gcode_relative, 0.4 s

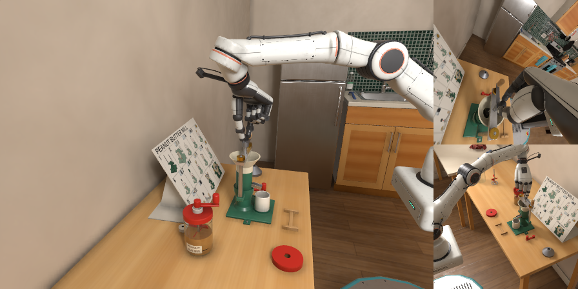R 704 89 292, 0 0 -100, -37 -93 0, 7, tips 22 47 177, 23 85 178, 9 65 89, -14 61 79, -31 60 72. Base. Camera 545 945 568, 28 -90 -34, -96 -29 -1

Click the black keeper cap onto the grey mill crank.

G91 G1 X0.6 Y-0.3 Z3.1 A0.2 B-0.1 C0.0 S0.0
